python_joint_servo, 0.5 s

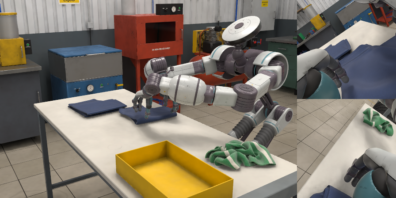R joints 111 36 -60 105 94 -87 -24, 690 -32 69, -2 -16 -99, -1 99 -16, 66, tips 21 15 153, 30 101 154, 6 101 155. L joints 121 26 -75 70 116 -67 -51, 874 -38 68, -1 -18 -98, -1 98 -18, 66, tips 21 -15 153, 30 -101 154, 6 -101 154. Torso joints 238. Base. Camera 1754 1447 658, -50 -81 -29, -85 53 -1
right.servo_j([1.939, 0.620, -1.045, 1.831, 1.634, -1.526, -0.415])
right.gripper.move(0.066)
right.move_thumb(0.021, 0.015, 0.153)
right.move_index(0.030, 0.101, 0.154)
right.move_middle(0.006, 0.101, 0.155)
left.servo_j([2.117, 0.449, -1.305, 1.228, 2.021, -1.173, -0.894])
left.gripper.move(0.066)
left.move_thumb(0.021, -0.015, 0.153)
left.move_index(0.030, -0.101, 0.154)
left.move_middle(0.006, -0.101, 0.154)
torso.move(0.238)
base.move(0.000, 0.000, 0.000)

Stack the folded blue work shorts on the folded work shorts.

right.servo_j([1.907, 0.628, -1.068, 1.826, 1.607, -1.491, -0.442])
right.move_thumb(0.021, 0.014, 0.153)
right.move_index(0.029, 0.101, 0.154)
left.servo_j([2.079, 0.447, -1.305, 1.230, 2.002, -1.151, -0.911])
left.gripper.move(0.065)
left.move_thumb(0.022, -0.015, 0.153)
